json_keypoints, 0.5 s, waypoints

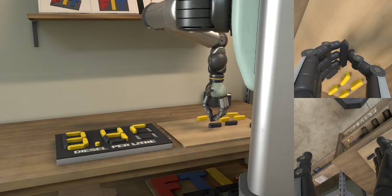R 397 -145 276, 0 0 -100, 0 100 0, 126, tips 0 -75 145, 23 74 147, 0 74 147, -23 74 147. L 511 206 75, 0 1 -100, 40 92 1, 12, tips 0 16 144, 23 -13 147, 0 -13 147, -23 -12 147. Base. Camera -683 144 425, 93 28 -23, 29 -96 -1
{"right": {"points": [397.2, -144.9, 396.0, 396.8, -218.1, 276.0, 396.8, -72.0, 275.9], "thumb": [0.0, -75.3, 145.1], "index": [23.0, 73.6, 146.7], "middle": [0.0, 73.6, 146.7], "ring": [-23.0, 73.6, 146.7]}, "left": {"points": [511.1, 204.9, 195.1, 517.3, 220.1, 75.2, 504.8, 191.1, 75.0], "thumb": [0.0, 16.5, 144.3], "index": [23.0, -13.3, 146.6], "middle": [0.0, -12.9, 146.6], "ring": [-23.0, -12.4, 146.6]}, "base": [0.0, 0.0, 0.000]}

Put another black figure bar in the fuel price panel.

{"right": {"points": [397.1, -144.4, 396.7, 396.9, -217.7, 276.8, 396.9, -71.6, 276.5]}, "left": {"points": [454.2, 347.0, 195.8, 451.4, 358.1, 76.0, 454.6, 338.4, 75.7], "thumb": [0.0, 7.8, 140.8], "index": [23.0, -8.7, 144.9], "middle": [0.0, -9.0, 145.4], "ring": [-23.0, -7.5, 144.7]}, "base": [0.1, 0.0, 0.000]}
